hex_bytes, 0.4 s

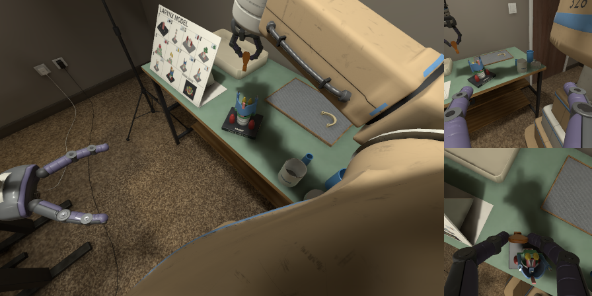R 87 363 620, 13 94 31, 92 0 -39, 24, tips 0 -20 146, 0 20 146. L -233 326 134, 92 28 29, 29 4 -96, 126, tips 0 75 146, 0 -74 147. Base. Camera 617, 0 84 54, 100 0 0

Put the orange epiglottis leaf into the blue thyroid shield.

8207F98128047FC802ECA8008008008008008008047F08147FD7FC7F500080080080080080080061493D800
